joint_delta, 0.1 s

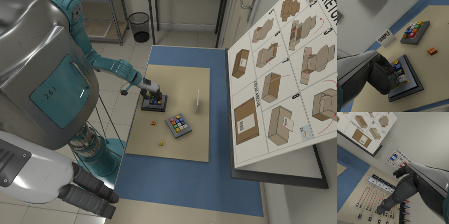R joints 126 54 -80 97 -92 97 -137, 470 -288 529, 0 0 -100, 100 0 0, 96, tips 15 -12 123, 21 106 124, 4 106 125. L joints -15 12 -14 130 -17 -80 40, 337 236 37, 2 0 -100, -93 -38 -1, 0, tips 17 -37 106, 19 -56 107, 6 -43 74. Torso joints 404. Base. Camera 628 -307 818, -20 52 -83, 95 32 -3

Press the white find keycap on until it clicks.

R500497500496500500499500 L500499499483501506502500t501498499i500502500m500500499
